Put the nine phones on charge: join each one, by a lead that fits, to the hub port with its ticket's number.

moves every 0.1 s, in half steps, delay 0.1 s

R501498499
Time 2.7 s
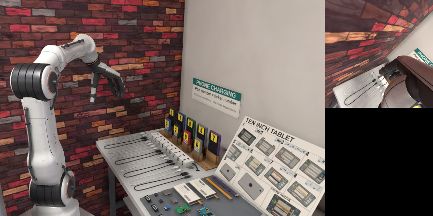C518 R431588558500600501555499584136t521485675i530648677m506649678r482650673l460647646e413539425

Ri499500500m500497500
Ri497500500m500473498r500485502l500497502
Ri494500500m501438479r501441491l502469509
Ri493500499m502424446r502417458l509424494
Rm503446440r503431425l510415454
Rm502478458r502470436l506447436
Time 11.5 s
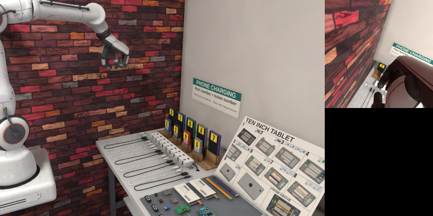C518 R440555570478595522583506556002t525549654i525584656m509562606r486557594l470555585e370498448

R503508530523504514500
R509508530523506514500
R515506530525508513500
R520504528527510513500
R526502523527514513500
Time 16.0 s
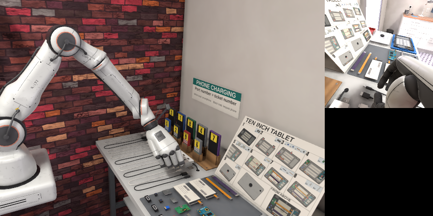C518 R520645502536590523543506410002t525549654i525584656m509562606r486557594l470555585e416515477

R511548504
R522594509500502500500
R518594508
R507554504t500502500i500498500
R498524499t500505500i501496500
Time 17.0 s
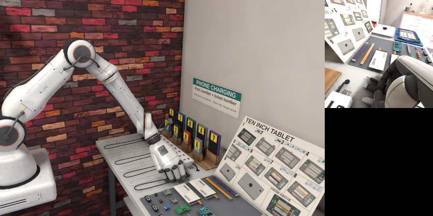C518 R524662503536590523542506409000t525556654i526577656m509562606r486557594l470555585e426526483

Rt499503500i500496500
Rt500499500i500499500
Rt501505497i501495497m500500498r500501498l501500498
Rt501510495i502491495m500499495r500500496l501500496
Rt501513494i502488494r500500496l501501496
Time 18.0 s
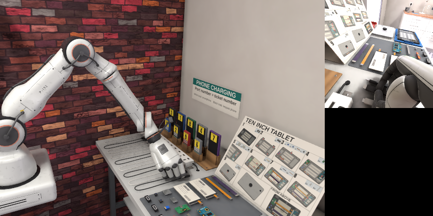C518 R524660504536590523542506409000t524556655i526575657m510561597r486557586l470557577e425525482

R501470498m500500496r500501496l500501497
Rm500500496r500501496l500501497
Rm500501497r499501497
hold
R493492496498498499500m500502498r499502499l500501499
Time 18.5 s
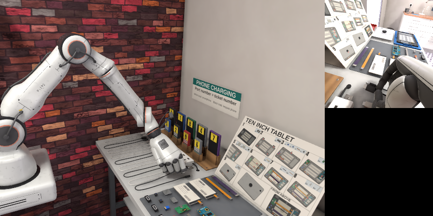C518 R524655503536590523542506409000t524556656i526575657m510562591r486559580l469559573e422522481

R467456485490486497500
R441418474483474494500
R428398468480470491500r500502499
R430398469480470489500t501509496i501492496
R437392473485472487500t501510495i502491495
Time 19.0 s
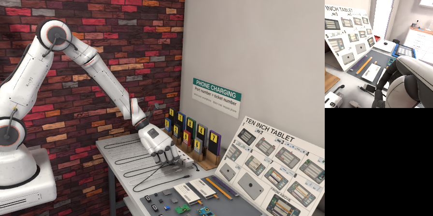C518 R512638498537591518558492419000t524556656i526575657m510564589r486561579l469560572e409510474

R447390476490478484500t501511494i502490494
R458384480496484480500t502513493i503489493
R465380484501488479500t502514493i503488493
R472380489503488478500
R476378490504488476500i500488493
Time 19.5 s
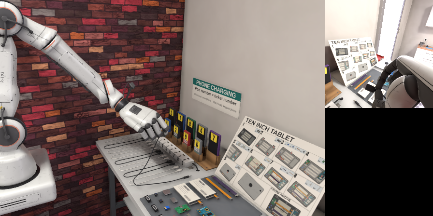C518 R500607493550584521568477430000t524557656i530575657m510564589r486561579l469560572e380498456

R481376494500488473500i499488493
R486376498495486471500
R492380504487482468500
R496378507481480467500
R499384510473478466500
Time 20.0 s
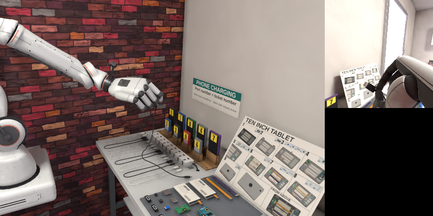C518 R497573492567570525568455443000t522557656i527574657m510564589r486561579l469560572e356499439

R504388514466478464500
R504408514461480464500
R504424514457482465500
R502440513454484468500
R500452513453484470500
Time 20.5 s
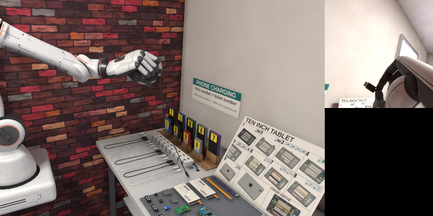C518 R498545495584552514554418482000t522557656i527574657m510564589r486561579l469560572e347502433

R501464511451486471500
R501470509451486471500
R501476511451488471500
R499480510450488473500
R499486510451488476500
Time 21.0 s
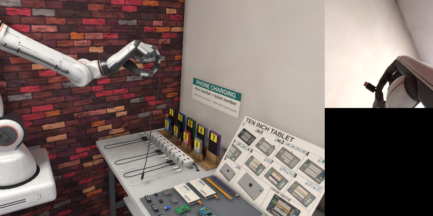C518 R498536498594533503531410530000t522557656i527574657m510564589r486561579l469560572e346502436

R500488506450490473500
R499488508450490473500
R499488508450490473500
R499488508449490475500
R499490508449490475500
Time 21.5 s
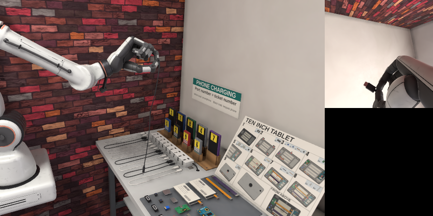C518 R498532500599512500508427568000t523557656i527574657m510564589r486561579l469560572e345502439

R499492508449488475500
R502498507449488475500
R504508508451488477500
R508524509449488481500
R513560511453486489500
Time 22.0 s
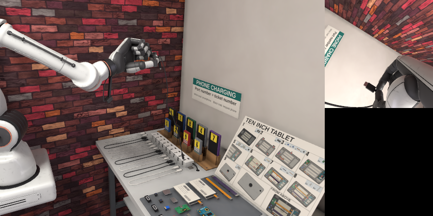C518 R498531503599490510488468594000t523557656i527574657m510564589r486561579l469560572e346501443

R520590515458484499500
R531602527466484508500
R539602540475484513500
R547594555483484513500
R552586567487482513500
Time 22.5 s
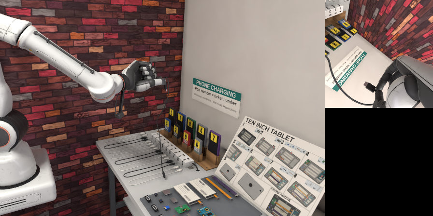C518 R507558514596499528472501596000t523557656i527574657m510564589r486561579l469560572e370498449

R552584567491484514500
R549590562491486514500
R540598551493488515500
R532606538495492515500
R524614523496494518500
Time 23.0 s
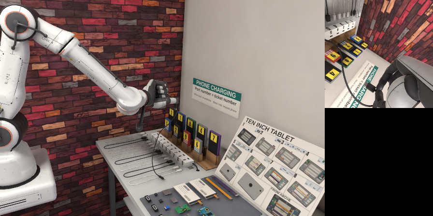C518 R518582529592512538461504592000t523557656i527574657m510564589r486561579l469560572e394501455

R519616513496498520500
R518616502496500520500
R521616494496502518500
R524614478496504518500
R529606469497506516500
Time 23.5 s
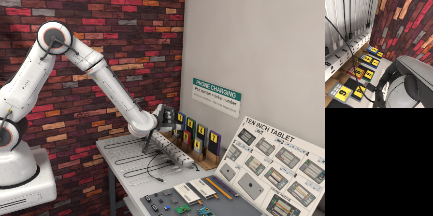C518 R525615531588528538460501592000t523557656i527574657m510564589r486561579l469560572e417511461

R535594478498506512500
R538580493498506508500
R537560508
R533540515
R519520513500500500500
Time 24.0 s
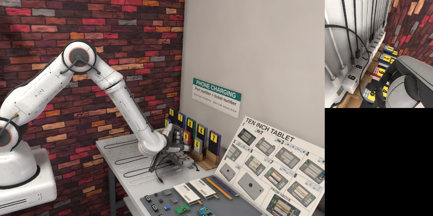C518 R535638528587536534464500593000t523557656i527574657m510564589r486561579l469560572e433525463

hold
R498494499
Rt503510495i502491496
Rt503507496i501494497
hold
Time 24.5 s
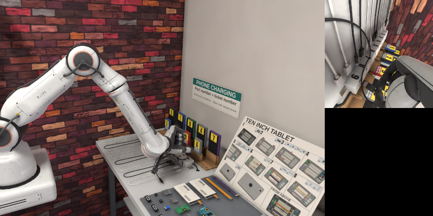C518 R537640529587536534464500593000t523557656i527574657m510564589r486561579l469560572e436528464

hold
R497496501
hold
hold
hold
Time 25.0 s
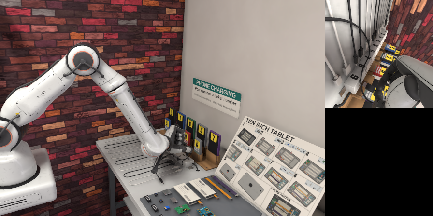C518 R537639530587536534464500593000t524557656i527574657m510564589r486561579l469560572e436528464

R497508495504492489500
R497518495506486477500
R497520495504490482500t501508496i501494497
R497512497t502509495i502493496
R497506497501498498500t501508496i501494497
